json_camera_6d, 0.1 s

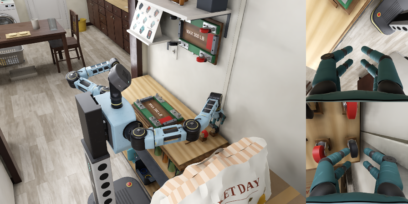R 423 139 1577, 21 73 65, 85 -47 26, 30, tips 19 -23 131, 19 23 131, -19 23 131, -19 -23 131. L -277 -95 1842, -1 82 57, -32 53 -78, 19, tips 18 17 131, 19 -18 131, -19 -18 131, -19 17 131. Base. Camera 1129, 1 -82 -57
{"right": {"position": [0.423, 0.139, 1.577], "rotation": [-0.492, -0.493, 0.717, 0.846, -0.467, 0.259], "gripper": 0.030, "thumb": [0.019, -0.023, 0.131], "index": [0.019, 0.023, 0.131], "middle": [-0.019, 0.023, 0.131], "ring": [-0.019, -0.023, 0.131]}, "left": {"position": [-0.277, -0.095, 1.842], "rotation": [0.949, 0.186, -0.256, -0.316, 0.534, -0.784], "gripper": 0.019, "thumb": [0.018, 0.017, 0.131], "index": [0.019, -0.018, 0.131], "middle": [-0.019, -0.018, 0.131], "ring": [-0.019, 0.017, 0.131]}, "base": [0.000, 0.000, 0.000]}

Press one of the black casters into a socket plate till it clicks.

{"right": {"position": [0.424, 0.139, 1.577], "rotation": [-0.492, -0.493, 0.717, 0.846, -0.466, 0.259], "gripper": 0.030, "thumb": [0.019, -0.024, 0.132], "index": [0.019, 0.023, 0.132], "middle": [-0.019, 0.024, 0.131], "ring": [-0.019, -0.023, 0.131]}, "left": {"position": [-0.277, -0.095, 1.842], "rotation": [0.949, 0.187, -0.256, -0.317, 0.534, -0.784], "gripper": 0.018, "thumb": [0.018, 0.017, 0.131], "index": [0.019, -0.018, 0.131], "middle": [-0.019, -0.018, 0.131], "ring": [-0.019, 0.017, 0.131]}, "base": [0.000, 0.000, 0.000]}
